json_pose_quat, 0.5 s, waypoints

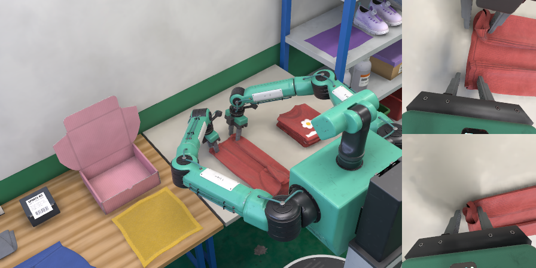R 718 -49 797, -4 19 -98, -100 -1 4, 40. L 718 71 797, -3 -20 -98, -100 0 4, 41. Base. Camera -503 830 2243, 63 -36 -69, -57 -82 -9
{"right": {"position": [0.718, -0.049, 0.797], "rotation": [0.053, -0.707, 0.701, 0.079], "gripper": 0.040}, "left": {"position": [0.718, 0.071, 0.797], "rotation": [0.082, 0.706, -0.701, 0.057], "gripper": 0.041}, "base": [0.000, 0.000, 0.000]}

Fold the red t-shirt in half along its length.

{"right": {"position": [0.712, -0.050, 0.796], "rotation": [0.056, -0.707, 0.701, 0.080], "gripper": 0.021}, "left": {"position": [0.712, 0.072, 0.795], "rotation": [0.080, 0.706, -0.701, 0.059], "gripper": 0.027}}
